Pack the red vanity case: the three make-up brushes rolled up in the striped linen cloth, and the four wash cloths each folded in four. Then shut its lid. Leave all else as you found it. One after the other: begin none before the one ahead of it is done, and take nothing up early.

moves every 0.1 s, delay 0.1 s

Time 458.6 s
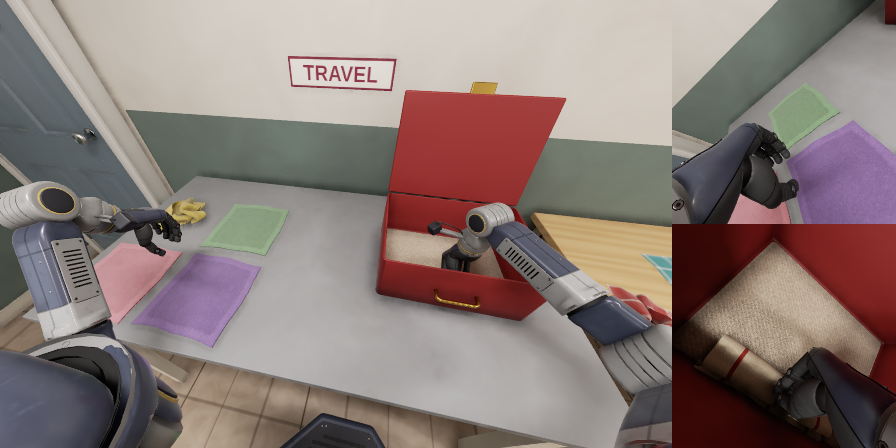C543 R583641336489584447517554582000t514542624i522548625m504547624r488547622l473549609e615589269 L397609344500600500480500402032t515477624i520430626m504430626r488429621l473428610e404616272 E512543

R501466506504499499500
R500466507505498499500t502508497i498496498m500500499r500504500l500503500
R500467508506498499500l500504500e503482504
R499467509506498499500t502509497
R499467510506497499500t501506498i499496498m500501500
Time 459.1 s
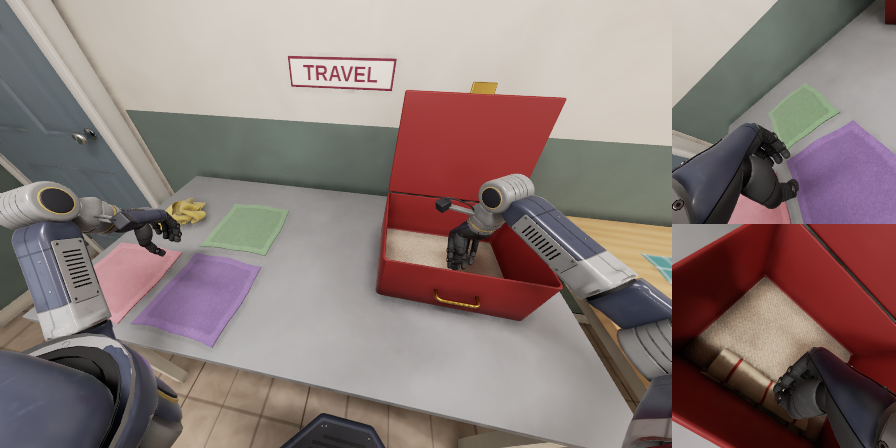C543 R583624341491589455516546587000t515543623i521551626m504548624r488550622l473552609e617583271 L397609344500600500480500402032t515477624i520430626m504430626r488429621l473428610e405616272 E512543

R498469510506497499500t501501500i500498499m500501501
R498476508505498500500
R499484506503499500500
R500492503t500501499
R501497500
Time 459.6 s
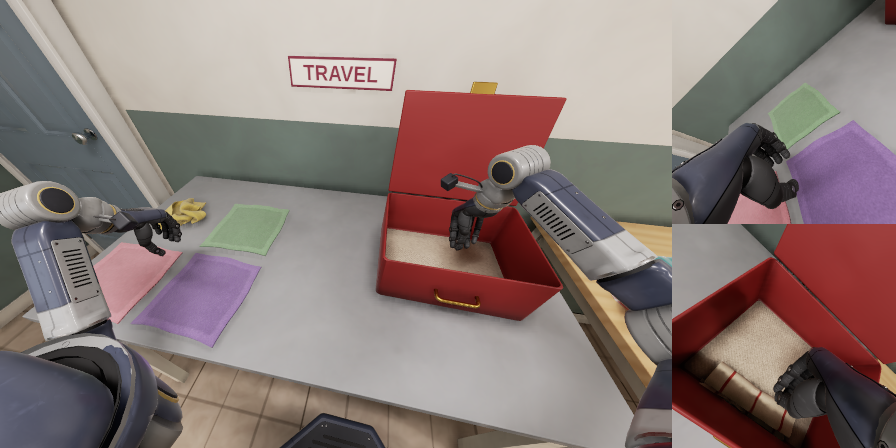C543 R582611346494592462513538591000t515542624i522551626m504549625r488551622l473553609e616576274 L397609344500600500480500402032t515477624i520430626m504430626r488429621l473428610e405616272 E512543

hold
hold
R496491492503499500500 L511500496500501500500i501502500m500501500r500502500l500502500
R491481484506497499500t500497500i500503500m500505500r499504500l499504500e508493491 L523500493500502500500t500495499i500504499m500502499
R488474477508496499500t500489501i500512501m500513501r500508499l500508500 L535501490500502500500t500498500i500502500m500502500e503506491
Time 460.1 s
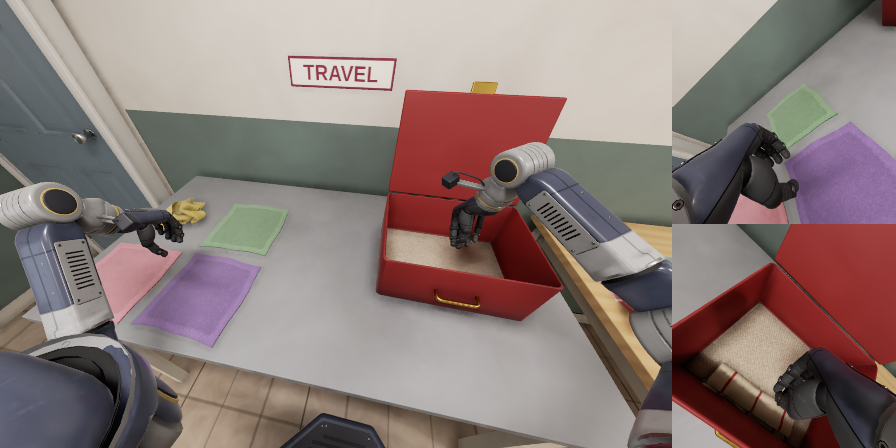C543 R581607343496594466511534593000t515541623i522551625m504550625r488552622l473554609e618574271 L402609343500600500479500402030t515476624i521431626m504430625r488430621l473429610e406618272 E512543

R484474473509496499500t500484501i500517501m500516501r500517500l499516500 L542502488500503500500t500495499i500503499m500502499e498504484
R482482470509496499500t500486501i500515500m500514500r500514500l500512500 L545503486501503500500t500501500i500499500m501500500e498504485
R480493470508496500500r500510500l500509500 L545504487501504499500e501505489
R479500470507497500500m500504500l501504500 L546505488501504499500e507508495
R478503469506497500500t501499500i499500500m500502500 L545506488501504499500
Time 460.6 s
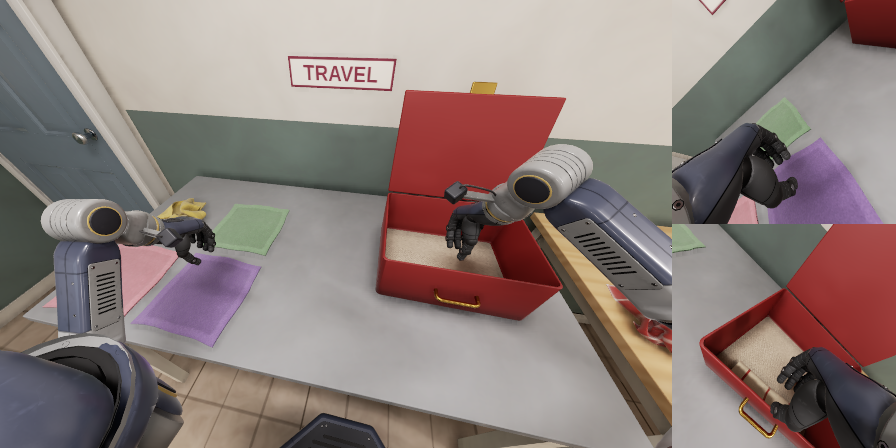C543 R570600328499598482505518598028t514525624i522569626m504567625r488568621l472569609e623575263 L426612337500600501473501404027t515474624i521432625m505432625r488431621l473429610e407621266 E512543

R477505469506497500500 L545507487501504499500
R477506470507497500500 L545506487501504499500
R479507473507497500500 L545507487501504499500
R481508478506497500500 L544508487501504500500
R483510484505497500500e500507497 L544509488501504500500e514508502
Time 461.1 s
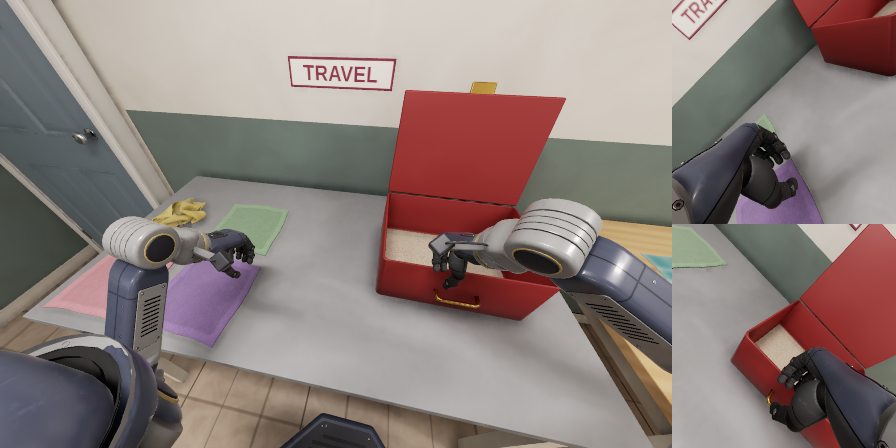C543 R559603315500600494500506600028t515525624i521568626m504568625r488569621l473570609e624580259 L449615331501600503466503406028t515475624i521432625m505431625r488431621l473429610e414626266 E512543

R486512489504498501500e499507497 L544510489501504499500e514508501
R488516491504499500500 L543510489501504499500
R489521491504499500500 L543511488501503499500
R489525492504499500500 L544512488502503499500
R490527494504499500500 L544513488502503499500
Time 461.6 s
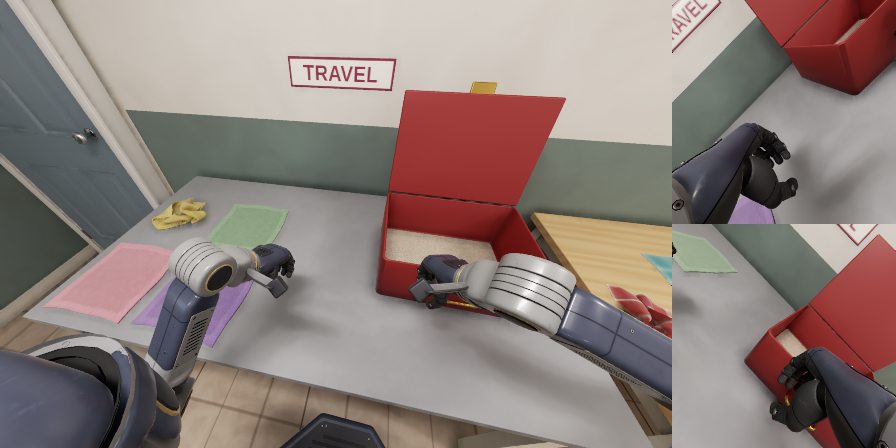C543 R551614309500600503497497600028t515525624i521568626m504568625r488569621l473570609e623588257 L476622324502600506459506409028t515475624i521432625m505431625r488431621l473429610e426633267 E512543

R492530495503499500500 L543514488502503499500e516507498
R493532496503498501500 L541514489502503499500e514505499
R494526497503499501500 L532511492501503499500e512504500
R496518498503499500500 L522508494e508502500
R498509499 L510504497m499500500
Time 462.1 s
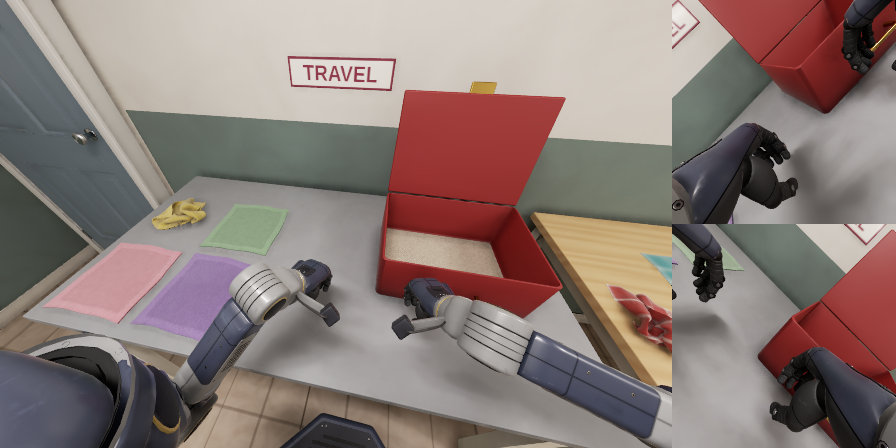C543 R547629308499600509494491599028t515525624i521568626m504568625r488569621l473570609e621597250 L496629319504600508455508411028t515475624i521432625m505431625r488431621l473429610e433635267 E512543

hold
L499500499
hold
hold
B499504500
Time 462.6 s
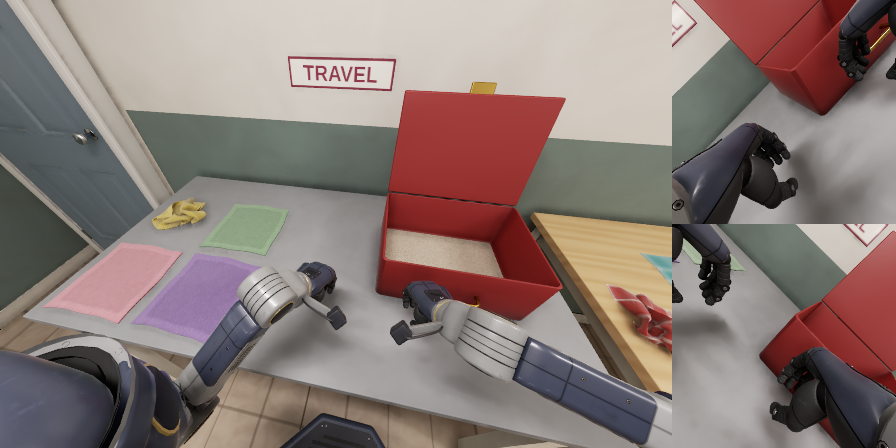C543 R548629308499600509494491599028t515525624i521568626m504568625r488569621l473570609e622598249 L496629319504600508455509411028t515475624i521432625m504431625r488431621l473429610e434635266 E512543

B498512500
B496521500
B495529500
B494537500
B493544500
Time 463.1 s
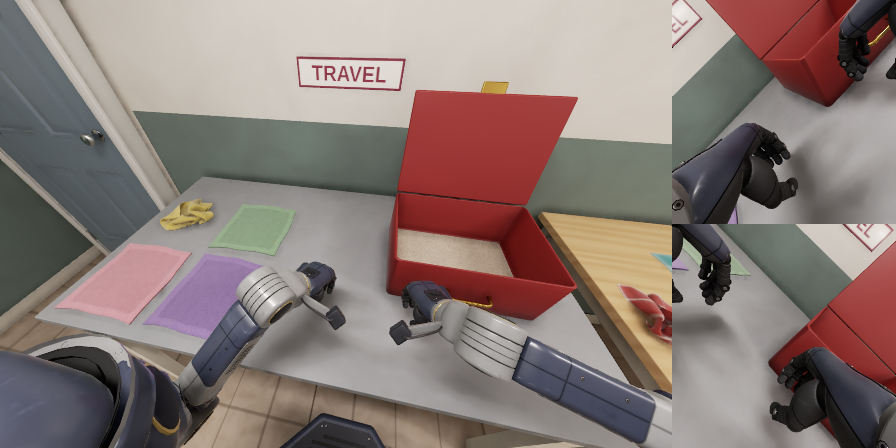C543 R547629308499600509494491599028t515525624i521568626m504568625r488569621l473570609e621598250 L496629319504600508455509411028t515475624i521432625m504431625r488431621l473429610e433635266 E512543

B491550501
B490555501
B489559500
B489563500
B489566500
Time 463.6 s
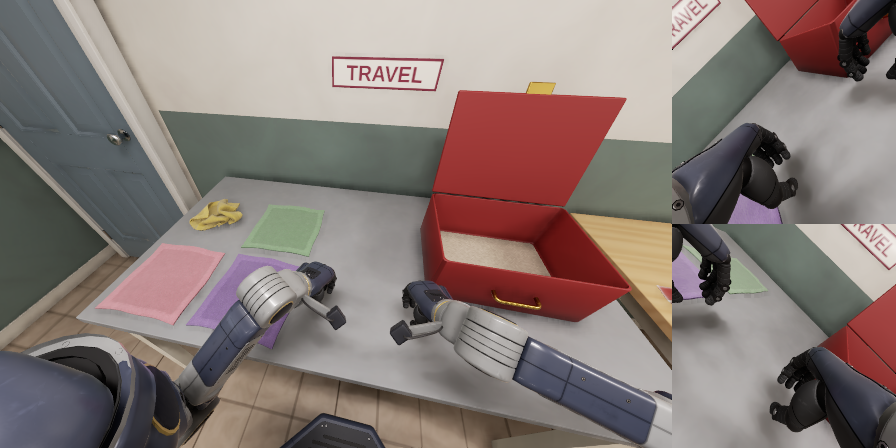C543 R547629308499600509494491599028t515525624i521568626m504568625r488569621l473570609e621598249 L496629319504600508455509411028t515475624i521432625m504431625r488431621l473429610e433635266 E512543

B489567500
B488567500
B488566501
B489564501
B489561500
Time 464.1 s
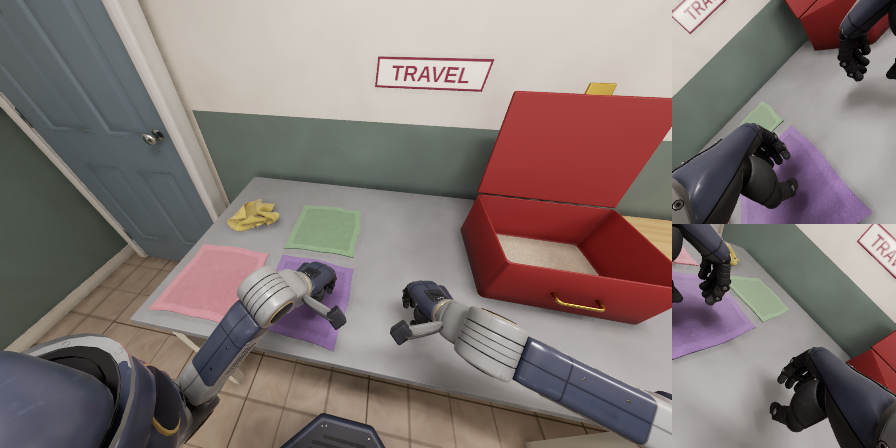C543 R548629308499600509494491599028t515525624i521568626m504568625r488569621l473570609e622598249 L496629319504600508455509411028t515475624i521432625m504431625r488431621l473429610e434635266 E512543

B490558500
B491553500
B492546501
B493540500
B494533500
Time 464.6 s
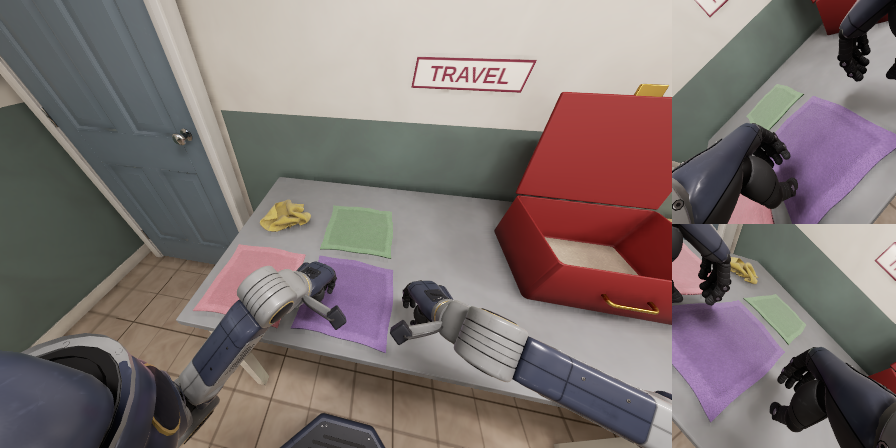C543 R548629308500600509494491599028t515525624i521568626m504568625r488569621l473570609e623598249 L497629319504600508455509411028t515475624i521432625m504431625r488431621l473429610e434635266 E512543

B495525500
B497516500
B499508500
hold
hold
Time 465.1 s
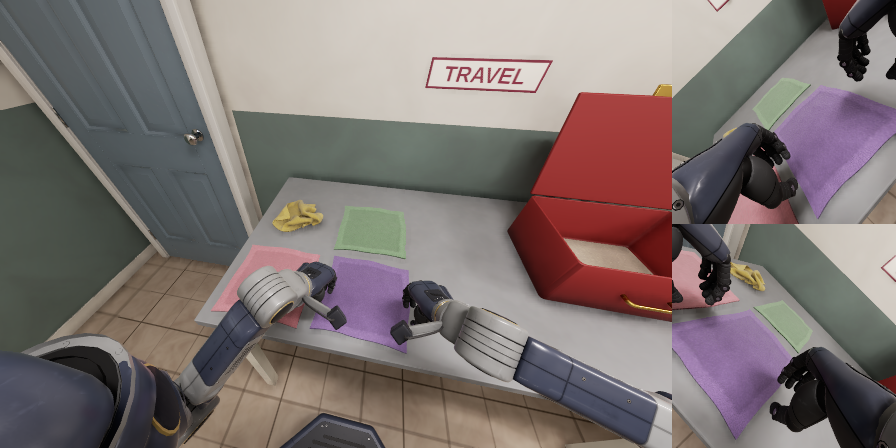C543 R548629308499600509494491599028t515525624i521568626m504568625r488569621l473570609e622598249 L497629319504600508455509411028t515475624i521432625m504431625r488431621l473429610e434635266 E512543

hold
hold
hold
hold
hold
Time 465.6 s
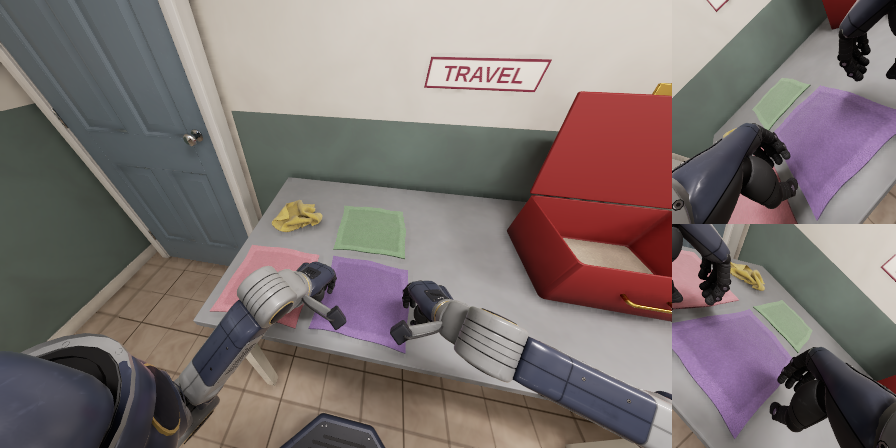C543 R548629308499600509494491599028t515525624i521568626m504568625r488569621l473570609e622598249 L496629319504600508455509411028t515475624i521432625m504431625r488431621l473429610e434635266 E512543

R499500498 L499500498
R495503495 L497504495
R491507491500501500500 L495507493
R489510488 L494510491500501500500e502504472
R488513487500501500500 L494512491e487498478
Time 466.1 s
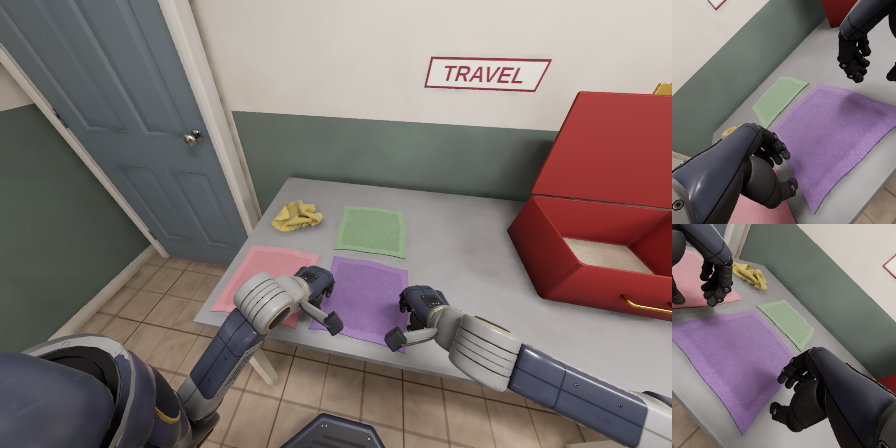C543 R544632305499600509495491599028t515525624i521568626m504568625r488569621l473570609e620601250 L495632317504600507455508411028t515475624i521432625m504431625r488431621l473429610e435637257 E512543

R488515488 L495515492501501500500e471492486
R490517490500501500500 L495518492e462487492
R493520493 L496521493500501500500e462484497
R496521496500501500500 L498522495e464481502
R499519498 L499520497e472483505
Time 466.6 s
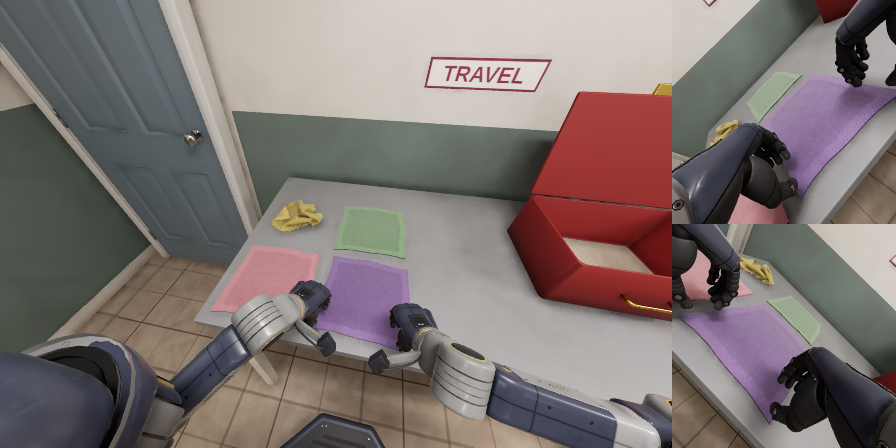C543 R540643301499600509497491600028t515525624i521568626m504568625r488569621l473570609e617606250 L493643313504600508453509412028t515475624i521432625m504431625r488431621l473429610e417630254 E512543

R500515499 L499515499e481488505
R500510499 L500509499e490493504
L500503499
L500500499500501500500
hold
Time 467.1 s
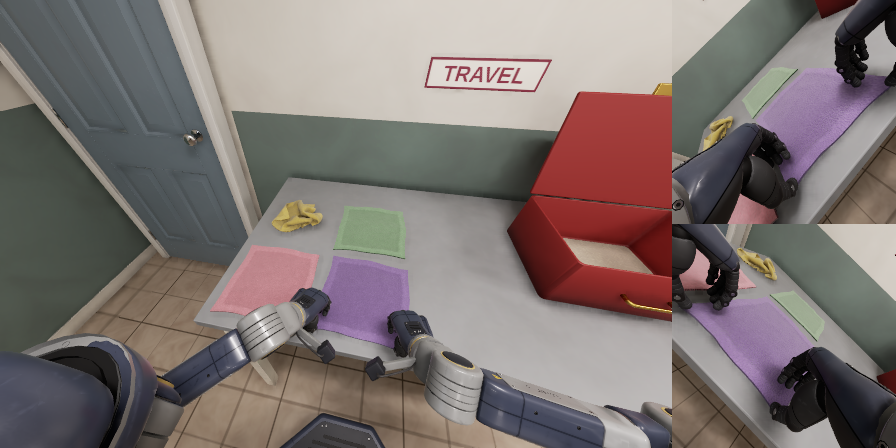C543 R540647301499600509497491600028t515525624i521568626m504568625r488569621l473570609e617606248 L493647313504600508453509412028t515475624i521432625m504431625r488431621l473429610e411626255 E512543

hold
hold
R500502499 L499503499
R500505498499500499500 L499506498e493494504
R499507497 L499506498e491493507
R499506497 L500506498e493494506
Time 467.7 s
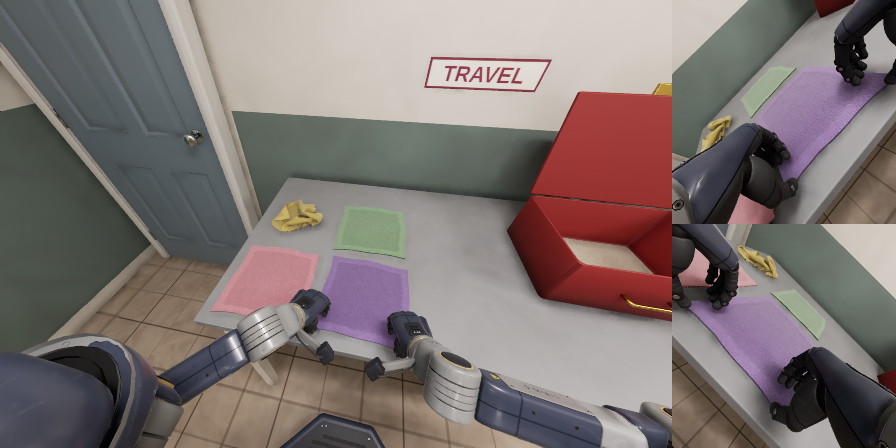C543 R540649300500600508497492600028t515525624i521568626m504568625r488569621l473570609e617606248 L492649313504600508452509413028t515475624i521432625m504431625r488431621l473429610e409625256 E512543

R500503498 L500504499499499499500e496496503
R500501499
L500499499500500500500t500498500i500501500r500505500l500505500
Lt501494499i500503499m500501500
Lt501490498i500505499m500502499r500505500
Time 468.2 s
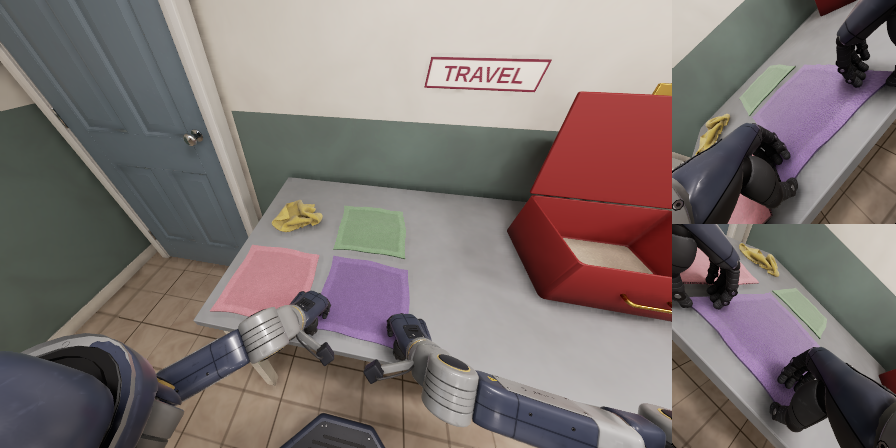C543 R540650300500600508497492600028t515525624i521568626m504568625r488569621l473570609e617607248 L492650313504600507453508412026t515473624i521433625m504432625r488434621l473433610e407623258 E512543

R500500499 L500501499t501492498m500503499l500502499
R500501499 L500502499t500497500i500502500m500502500r500502500
R500503499 L499502500t499502501l500502500
L499502500i500499501r500502500
Lt499503501r500502500l500502500
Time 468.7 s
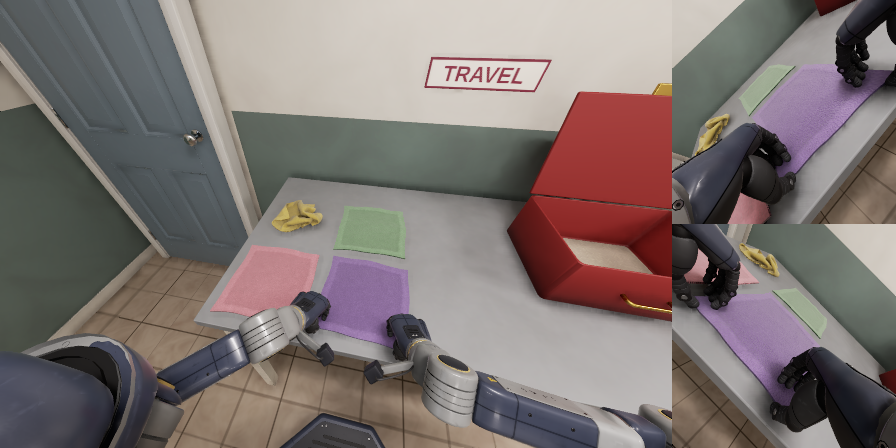C543 R540651300500600508497492600028t515525624i521568626m504568625r488569621l473570609e617607248 L492651313505600507453509412016t516467623i521436625m504434625r488438621l473436609e407623258 E512543

R500503500 Ll500502500
Lt500503501m500501500r500502500
R500502500500501500500
Ri501500499 Ll500501500
hold
Rt500504500i500495500m500496500r500496500l499496500 Lt499500500i500501500m500501500
Rt500505500i500497500m500495500l499495500 Lt501490497i500506498m500504499
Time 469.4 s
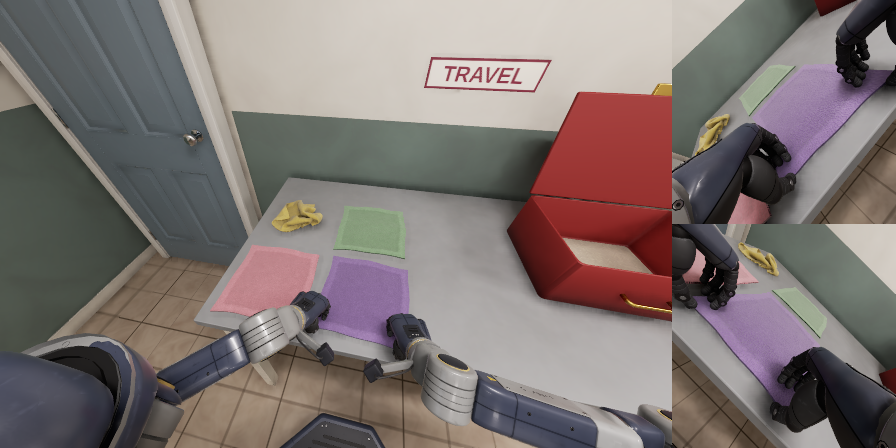C543 R540651300500600508498492600028t515525624i521568625m504568625r488569621l473570609e617607248 L492651313505600507453509412017t516468623i521436625m504435625r488440621l472438609e407623258 E512543

Ri500497500r500496500 L500502499t502478492i500512496m501508498
Rt500505500i500495500m500495500r500496500l500495500 Lt504471487i500516494m501510497
Rt500505500i500496500m500495500r500496500l500494500 Lr500501500l500501500
R500501499i500496500m500495500r500496500l500494500 L499502499t502483491i499513495m500506498r500502500l500502500
Rt500505500i500495500m500495500r500496500l500494500 L499502500t501488495i499512496m500506499r500503500l500503500
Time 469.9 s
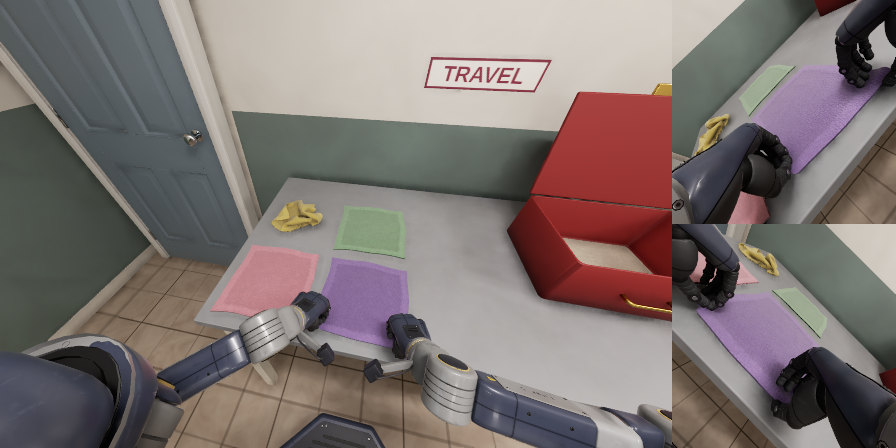C543 R540651300500600508498492600016t515530625i521562625m504561625r488562621l472562609e617607248 L493651313505600507453509412000t518448617i522443623m504441623r488441621l472439609e407623258 E512543

R500502499t500505500m500495500r500496500l500494500 L499502500t501489495i499513496l500503500
Rt500505500i500495500m500495500r500496500l500494500 Lt502488494i499514495m500507498r500503500
Rt500506500i500494500m500494500r500496500l500494500 L499503499t502487493i498516494m500508497r500503500l500503500
Rt500506500i500494500m500494500r500496500l501494500 Lt502486493r500503500
Rt500508499i500493499m500494499r500495500l501495500 Ll500502500
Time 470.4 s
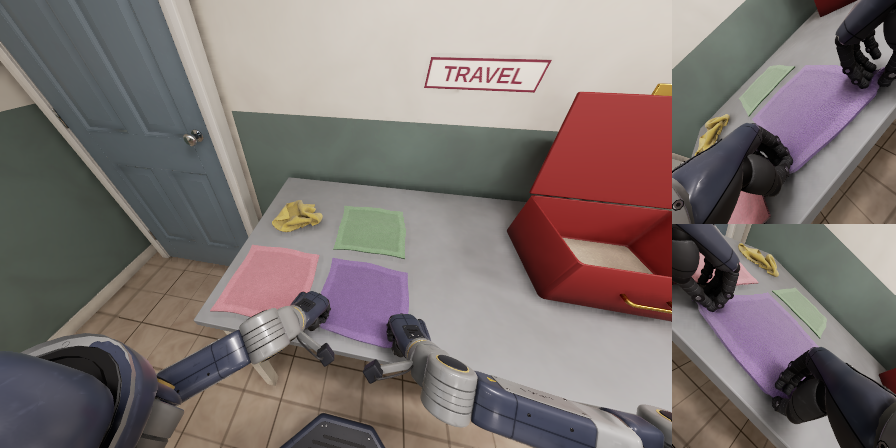C543 R540651300500600509498491600007t515534625i521556626m504555626r488556621l472553610e617607248 L493651313505600508453509412000t517448617i522444624m504444623r488445621l472443609e407623258 E512543

Rt500504499i500492499m500498499r500495500 Li498516493r500502500l500502500
Rr500495500 Lt502485492i498517493m501507497
R501502499t500511497m500497499r500494500 L498504500
Rt502525491i498490495m500493497
Rt504537483i497484492m501490495 L498503500m501507498r500501500
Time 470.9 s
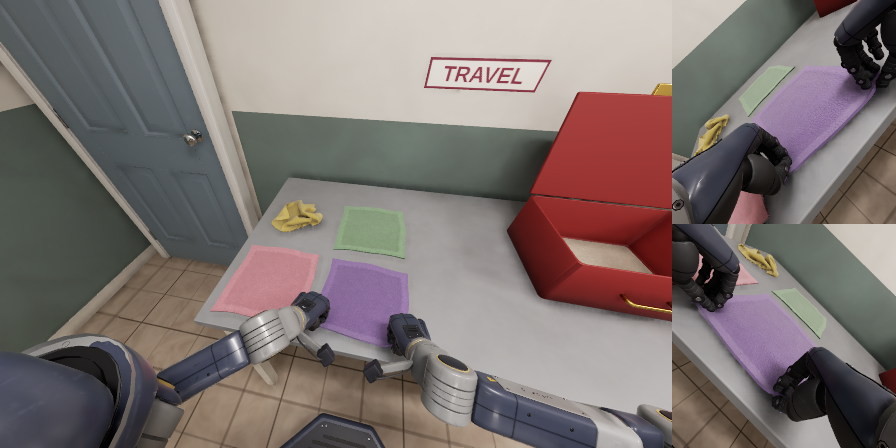C543 R540651300500600509498491600002t515535626i522552626m504553626r487548622l473549610e617607248 L493651313505600508453509412000t516448618i520443625m504444623r488447621l472445609e407623258 E512543

Rt505540480i497481490m501489494
Li500518492m501508497l500501500
R500502499i493482492 Lt503484491i500519492r500501500
Ri495480491
Rt505537481 L498503500
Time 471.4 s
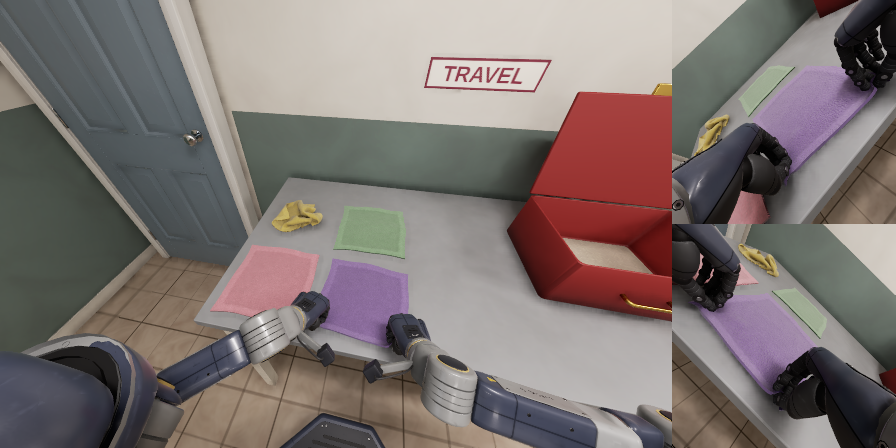C543 R539651300500600509498491600000t515539625i523553626m505552625r488547622l473549610e616607248 L493651313505600508453509412000t516448618i518443625m504445624r488448621l472446609e407623258 E512543

R501503499i496479490
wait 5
R502500500 L497500500
R502496500 L497496501
R502492501500500499500 L498492502500499502500
R502488502 L499488502
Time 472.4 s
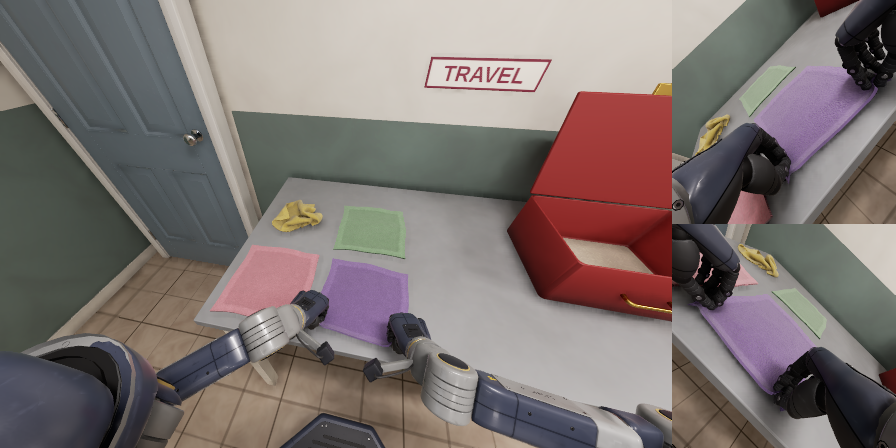C543 R540649300500600508498492600000t514539625i522553626m505552625r488547622l473549610e617607248 L492649313504600507453508412000t515448618i517442625m504448623r488449621l472446609e408624258 E512543

R501487502 L501487503t504484491
R501487503 L501487504
R501488505 L501488505t500512506i504503500m500499502r500503500l500504500
R501492504 L501492503t500510506i504505500m500501502
Lm500501502r499500500l501500500
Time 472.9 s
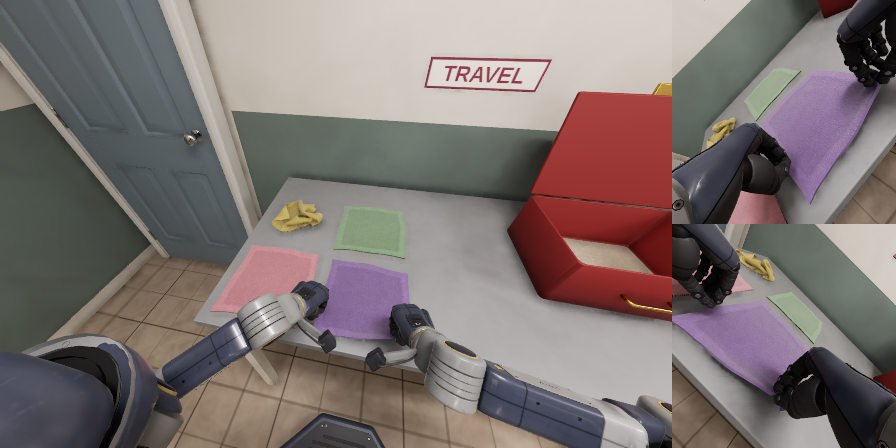C543 R541643303500600508497492600000t514539625i522553626m505552625r488547622l473549610e616606250 L493643316503600507453508412000t516452621i520442626m504448624r488451622l472449609e413627261 E512543

Lt499505503i501507499r500499500
Lt500499500i500503499r500498500
Li500503499l500499500
L501500497t500500499i500500499m500498500r500497500l499497500
L502500494t500509500i500493500m500491500r500491501l500494500
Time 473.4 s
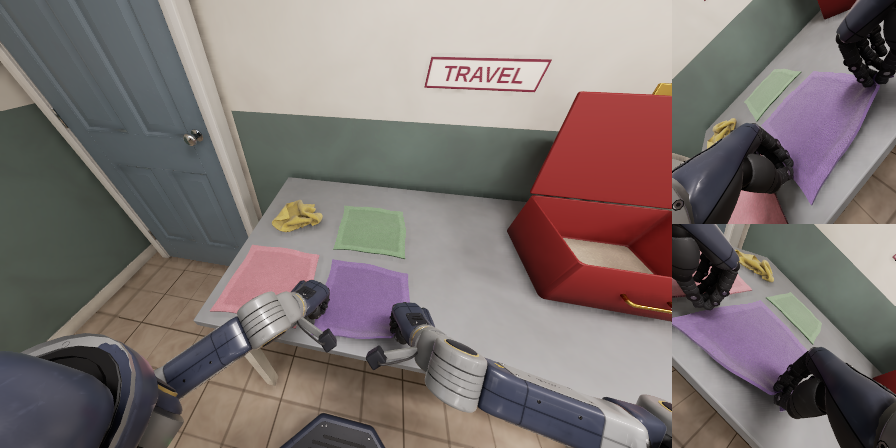C543 R541643303500600508497492600000t514539625i522553626m505552625r488547622l473549610e616606250 L493643315503600507453508412000t515457624i521446625m504449625r487449621l473447609e413627261 E512543

L504501491t500516501i500486500m500486500r500489500l500489500
L505503488501500499500t500516501m500486500r500486500l500486500
L504505488m500490500
L503506490501501499500r500493500l500492500
L502506492t500502500
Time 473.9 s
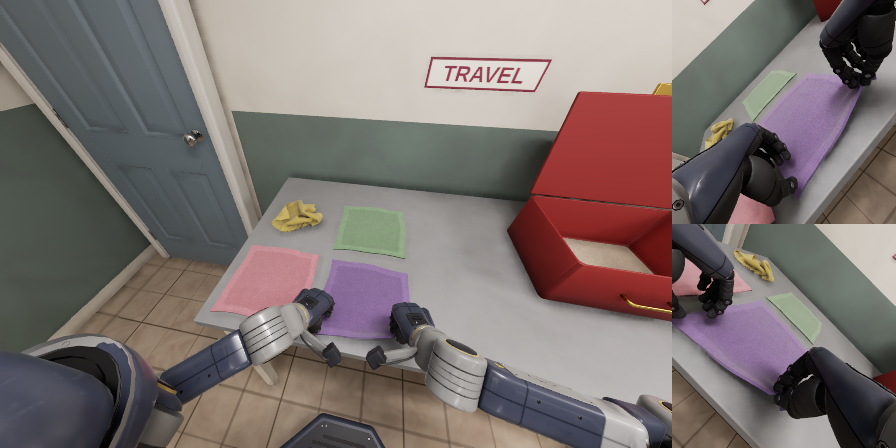C543 R541643303500600508497492600000t514539625i522553626m505552625r488547622l473549610e616606250 L495645310505600509453510412026t515474624i521432625m504432625r487433622l472431609e411625260 E512543

L501506494
L501508495
L500509496
L499508498
L499507499
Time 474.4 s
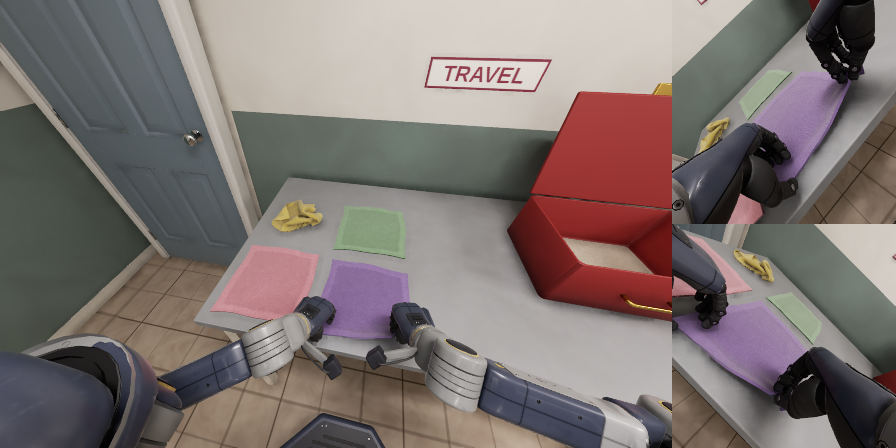C543 R541643303500600508497492600000t514539625i522553626m505552625r488547622l473549610e616606250 L496649308505600509453510412028t515475624i521432625m504432625r487431622l472429609e408623259 E512543

hold
L500501499
hold
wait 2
L500500499501500500500
L500501499
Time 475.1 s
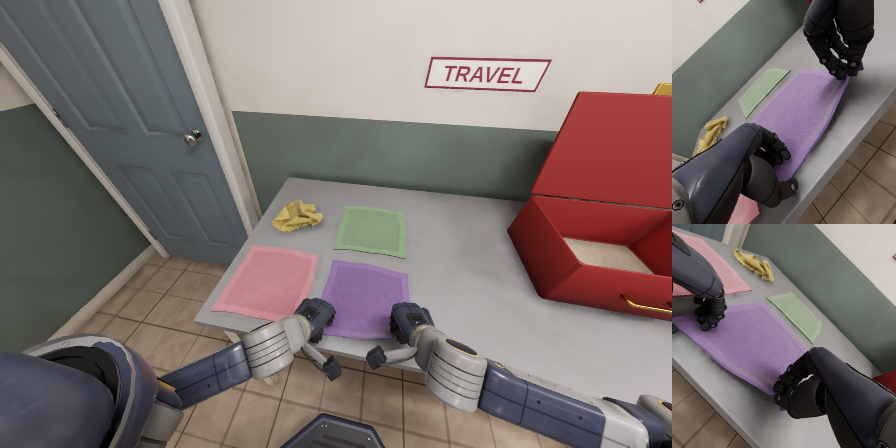C543 R541643303500600508497492600000t514539625i522553626m505552625r488547622l473549610e616606250 L496651308505599509453510413028t515475624i521432625m504432625r487431622l472429609e407623259 E512543

L500502499
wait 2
Lt500495500i500505500m500505500r500505500l500505500
hold
Li500505500m500505500r500505500l500505500
Lt500496500i500506500m500505500r500505500l500506500
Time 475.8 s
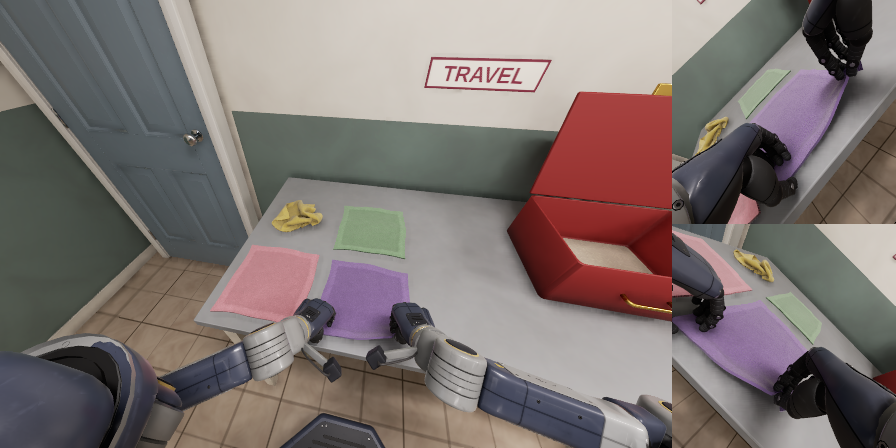C543 R541643303500600508497492600000t514539625i522553626m505552625r488547622l473549610e616606251 L496651308505599509453510413020t515471624i521436626m504436625r487436622l472433609e407623259 E512543

L499502500t500496500i500506500m500505500r500505500l500506500
L499503500t500496500i500506500m500505500r500505500l500506500
Lt500495500i500507500m500505500r500505500l500506500
L500502500t500495500i500507500m500506500r500505500l500506500
Lt500494499i500508499m500506499r500505500l500506500
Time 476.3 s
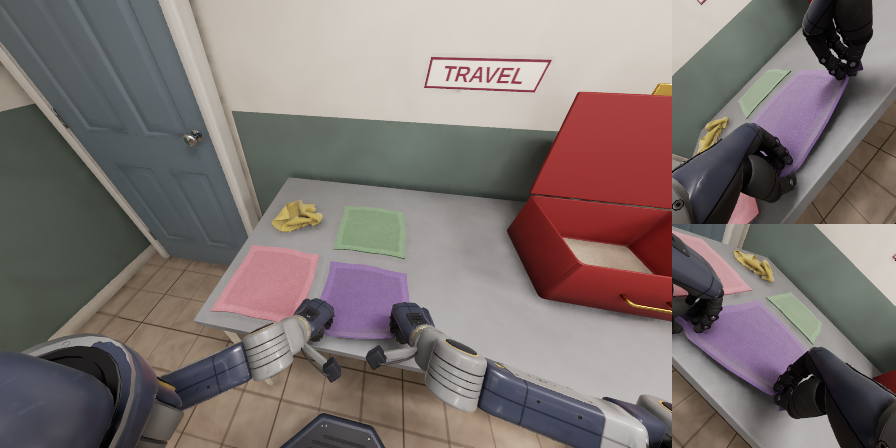C543 R541643303500600508497492600000t514539625i522553626m505552625r488547622l473549610e616606251 L496651308505599509453511413012t515468625i521442626m504441626r487442622l472441610e407623259 E512543

Lt500493499i500508498m500507499r500505500l501506500
L499503499i500508498m500502499r500506500l501506500
Lt500497499i499503499m500502499r500506500
Lt501483494i498510496m500506497r500505500
Lt503471488i498516493m501510496
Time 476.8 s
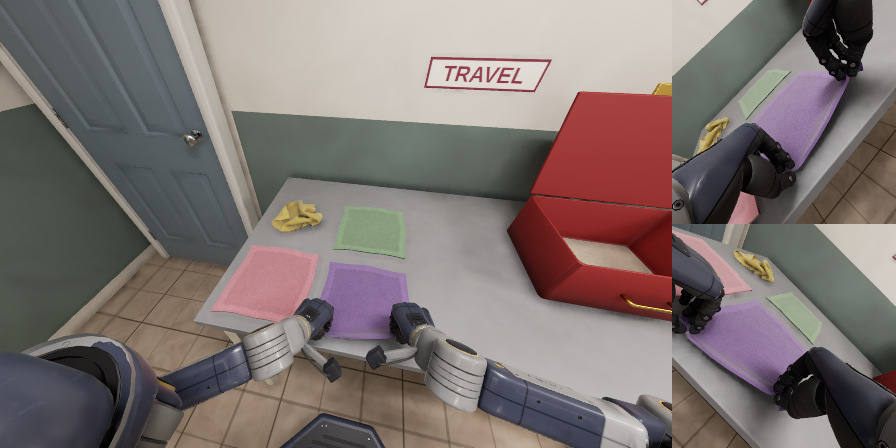C543 R540643303500600508497492600000t514539625i522553626m505552625r488547622l473549610e616606251 L496651308505599510453511413003t515465625i521450626m504444626r487451622l473450610e407623259 E512543

L499503500t505464482i498519491m501512495
Lt505464482
L499504499i501519491
hold
L499503499t504471485m501511495
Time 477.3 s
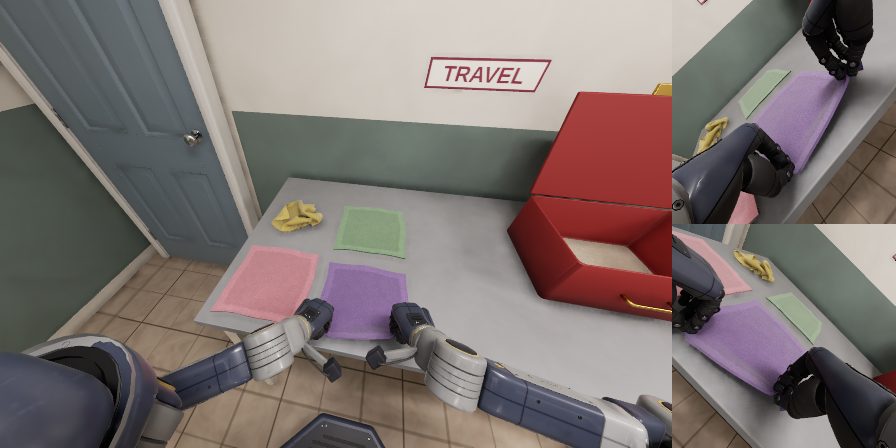C543 R541643303500600508497492600000t514539625i522553626m505552625r488547622l473549610e616606251 L496651308505599510453511413000t515457622i521452625m504446625r487453622l473451610e407623259 E512543

hold
hold
Li498520490
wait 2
R501498500 L499499501499500500500
R502496502 L500495503498500501500
R502494503 L500490505
R502493503 L501485506499500500500m500508496
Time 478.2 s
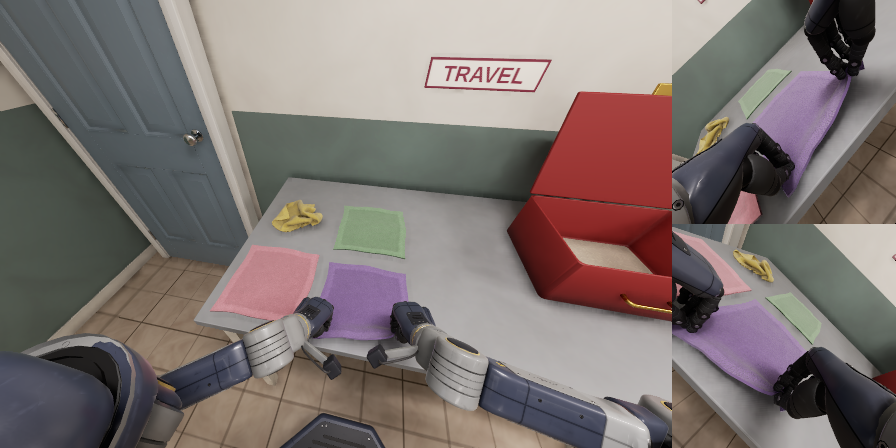C543 R541642304500600508498492600000t514539625i522553626m505552625r488547622l473549610e617606251 L496649309504600508453509412000t513454621i521451625m505450624r487453622l473451610e409624260 E512543

R502493503 L501483506499500500500
R503493504 L501484507
R503494504 L501485510i498517491r500496500l500496500
R503494504 L502487511
R502495504 L502490508
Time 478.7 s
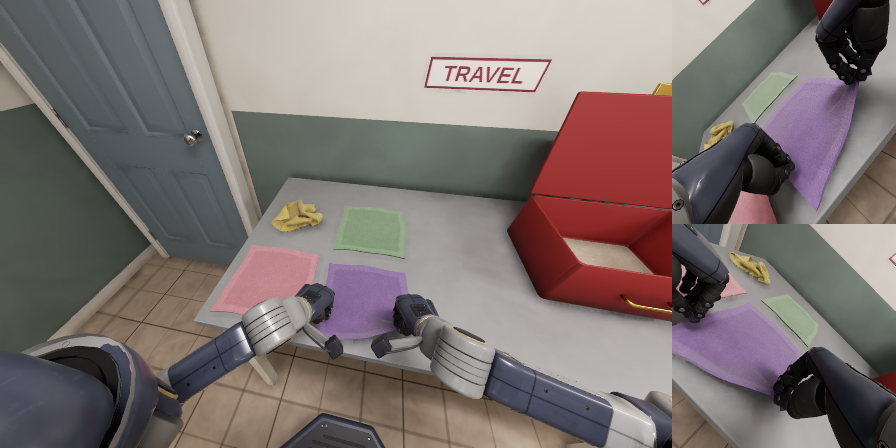C543 R543638306500600508497492600000t514539625i522553626m505552625r488547622l473549610e617604251 L496641314504600507453508412000t513453621i521451625m503450625r487451622l473449609e418629263 E512543

R501497502 L501493505t505481491i498514494m501506497
R500498500 Lt504490495i499509496m501503498
L500499500t502499499i499504499m500501500
Lt500507502i498497501m500500501
Lm500501500
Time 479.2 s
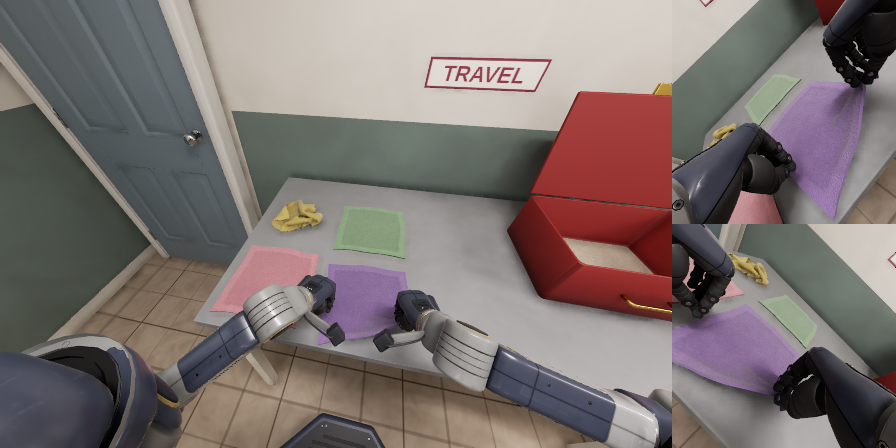C543 R543637307500600508497492600000t514539625i522553626m505552625r488547622l473549610e617604252 L497638317504600507453508412000t513453621i522452625m503449625r487449622l473447610e420630264 E512543

Lt501505501i500499500m500500499
hold
L499499500
Li501497501
Lt501503500
L499500499m500501500
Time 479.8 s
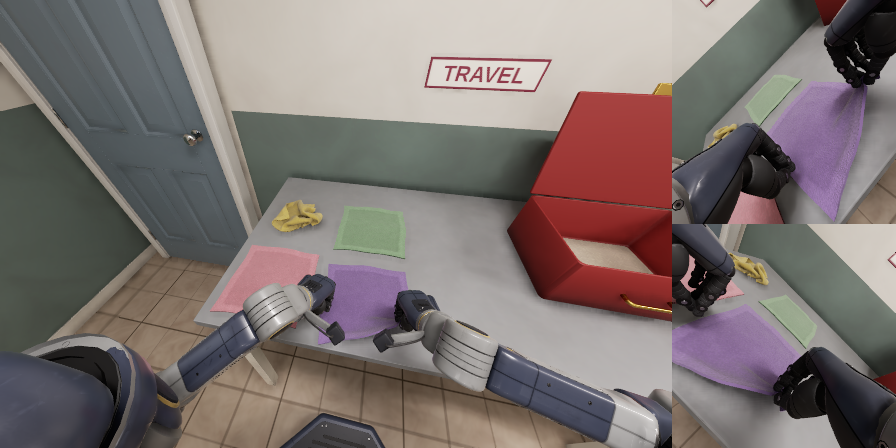C543 R543637307500600508497492600000t514539625i522553626m505552625r488547622l473549610e617604252 L497638317504600507453508412000t512456621i522453625m503448625r487449622l473447610e420630265 E512543

Lt501503501i501496501
Lt501503501
L500500498t501505501i501494502m500499500r500498500l499499500
L500502496t501512502i502487503m499491501r500491500l498491501
L501504494499499501500t501520502i501477503m500486501r500482501l499486500
L501505492t501519502i501478502m501484500r500480500l500485500
